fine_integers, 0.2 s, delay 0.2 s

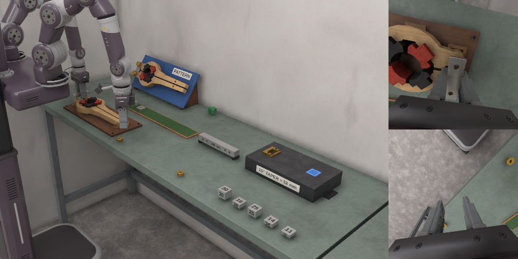R 208 -433 193, -1 1 -100, 61 79 0, 38. L 389 216 64, 0 0 -100, -1 100 0, 25. Base. Camera -688 -1811 961, 60 66 -44, 74 -67 0
20773,-43265,19264,-10169,-29641,-50,3799,38858,21649,6378,129,-31380,-53,2530,0,0,0

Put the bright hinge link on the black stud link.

20772,-43249,19310,-10171,-29642,-47,3799,38565,21715,6017,133,-31366,-45,40,-7,15,2
